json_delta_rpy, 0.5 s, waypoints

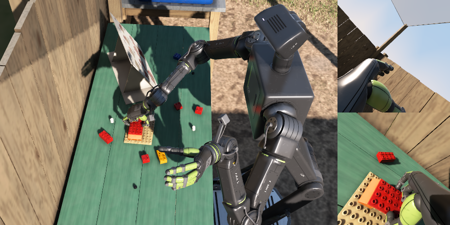R 553 -175 30, -1 -1 -100, 99 -14 -1, 36, tips 14 13 109, 15 84 113, 6 45 62, -10 43 56, -22 42 51. L 434 445 622, 98 9 16, 14 -92 -35, 96, tips 15 12 123, 21 -106 124, 4 -106 125, -13 -107 122, -28 -104 102. Base. Camera 457 1074 1512, -3 -67 -74, -100 3 2

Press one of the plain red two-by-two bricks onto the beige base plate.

{"right": {"position": {"x": -0.9, "y": 0.4, "z": 44.0}, "grip": 0.39, "thumb": {"thumb_x": 0.0, "thumb_y": -2.6, "thumb_z": 2.1}, "index": {"index_x": 0.0, "index_y": -1.1, "index_z": -0.8}, "middle": {"middle_x": 0.0, "middle_y": -1.9, "middle_z": 9.7}, "ring": {"ring_x": 0.1, "ring_y": -2.8, "ring_z": 6.5}, "little": {"little_x": 0.4, "little_y": -1.7, "little_z": 5.5}}, "left": {"position": {"x": -0.5, "y": -0.4, "z": 0.1}}, "base": {"forward": -0.1, "left": -0.1, "turn_left": 0.0}}
